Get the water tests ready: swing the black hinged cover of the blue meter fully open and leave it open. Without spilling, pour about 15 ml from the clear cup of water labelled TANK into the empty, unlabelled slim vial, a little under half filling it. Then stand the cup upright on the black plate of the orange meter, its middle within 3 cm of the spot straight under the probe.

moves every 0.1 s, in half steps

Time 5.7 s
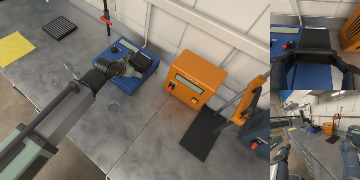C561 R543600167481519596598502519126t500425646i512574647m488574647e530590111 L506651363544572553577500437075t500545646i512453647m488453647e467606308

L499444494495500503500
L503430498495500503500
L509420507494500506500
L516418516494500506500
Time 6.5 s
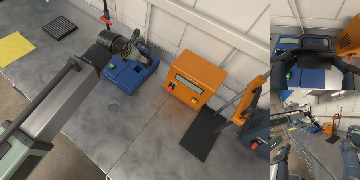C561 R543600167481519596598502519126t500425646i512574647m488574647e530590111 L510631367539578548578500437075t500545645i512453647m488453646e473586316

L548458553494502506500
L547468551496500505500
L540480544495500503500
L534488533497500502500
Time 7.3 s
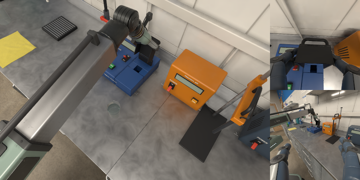C561 R543600167481519596598502519126t500425646i512574647m488574647e530591111 L519626378536582544578500437075t500545645i512453647m488453646e484579330

Lt500487499i500513499m500513499
Lt500494500i500506500m500506500
L504494500t500501500i500499500m500500501
L503496498t500502500i500498500m500498500
L502496496t500504500i500496500m500496500
Lt500513500i500489500m500489500
L496496493t500514500i500485500m500486500
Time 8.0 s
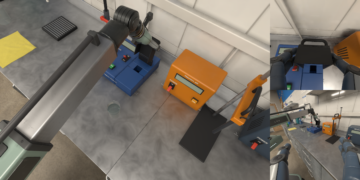C561 R543600167481519596598502519126t500425646i512574647m488574647e530590111 L519625377536582544577500437087t500551646i512447647m488447647e484579329

L485496483500502500500i500492500m500492500
L474496471502504499500
L459502454503512498500i500502500m500501500
L447510441506522494500
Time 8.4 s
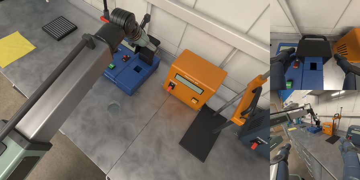C561 R543600167481519596598502519126t500425646i512574647m488574647e530591111 L516625374538581544576500435105t500561646i512439647m488439647e480579326

L438522434508532490500
L436532431510538489500
L437536428509542488500
L438536423509544488500
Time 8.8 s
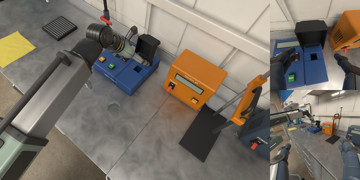C561 R543600167481519596598502519126t500425646i512574647m488574647e530591111 L506630363550577540562500422105t500561646i512440647m488440647e464586317

L437534417508544486500
L436532408508544486500
L436532403508544486500
L436532403507544484500
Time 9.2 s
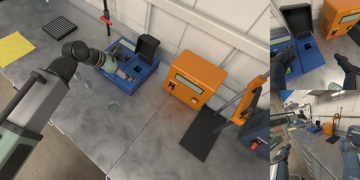C561 R543600167481519596598502519126t500425646i512574647m488574647e530590111 L496635349564571529541500409105t500561646i512440647m488440647e448593308

L438536407505546485500
L440536410504546484500
L439536413503546485500
L437532414503544485500
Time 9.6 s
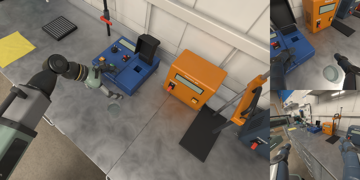C561 R543600167481519596598502519126t500425646i512574647m488574647e530590111 L487641334575564513517500402105t500561646i512440647m488440647e433602302

L439528417501542486500
L445524423501540486500
L458522437500532488500
L471524452499524491500
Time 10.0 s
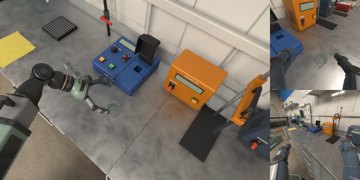C561 R543600167481519596598502519126t500425646i512574647m488574647e530590111 L477646321582558497496500400105t500561646i512440647m488440647e423608298

L484518470
L494510485499508498500
hold
hold
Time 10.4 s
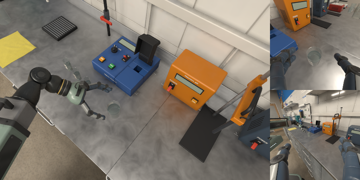C561 R543600167481519596598502519126t500425646i512574647m488574647e530590111 L476648317582556491489500401105t500561646i512440647m488440647e421611298

hold
hold
L500498500
L504508500t500488500i500511500m500511500
L511524498
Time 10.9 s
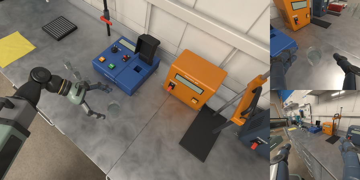C561 R543600167481519596598502519126t500425646i512574647m488574647e530590111 L476649317582556491489500401093t500555646i512445647m488445647e421611298

L520540498i500511500m500511500
L524550497t500495500i500504500m500504500
L526554496t500497500i500504500m500504500
L526556496t500501500i500500499m500501500
